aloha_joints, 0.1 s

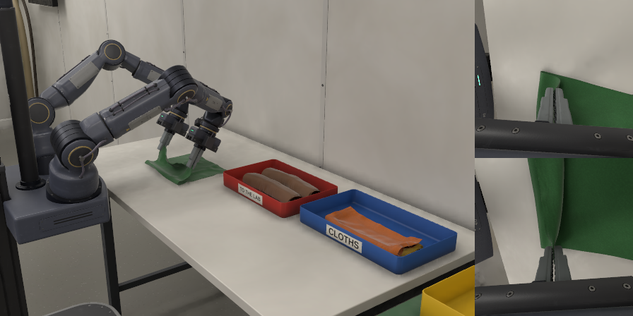R joints 2 63 23 66 -28 94 -60, 479 -104 856, -54 0 -84, 84 0 -54, 3. L joints -5 60 5 66 -16 91 110, 481 129 856, -55 0 -84, 84 0 -55, 2. Torso joints 482. Base. Camera -367 -1709 1504, 51 79 -33, 84 -55 -2
[-0.087, 1.045, 0.084, 1.157, -0.272, 1.581, 1.920, 0.02, 0.030, 1.101, 0.407, 1.149, -0.486, 1.636, -1.039, 0.03, 0.482, 0.000, 0.000, 0.000]

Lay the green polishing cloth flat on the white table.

[-0.081, 1.100, 0.077, 1.090, -0.270, 1.617, 1.906, 0.03, 0.032, 1.152, 0.398, 1.089, -0.486, 1.664, -1.062, 0.04, 0.482, 0.000, 0.000, 0.000]
